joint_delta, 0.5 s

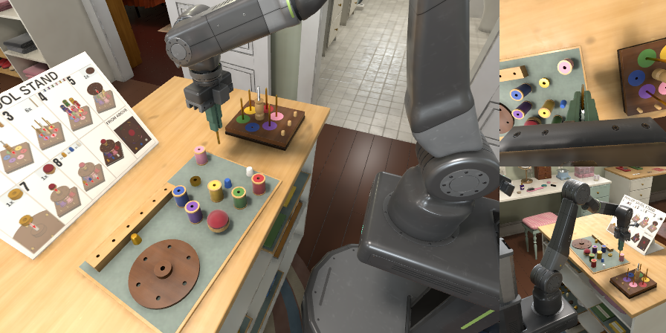R joints -12 34 78 0 69 23, 564 36 128, 0 1 -100, -18 -98 -1, 5. Torso joints 417. Base. Camera 225 498 541, 34 -62 -71, -90 -42 -6

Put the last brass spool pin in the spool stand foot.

R626476551495473377495 B500500500
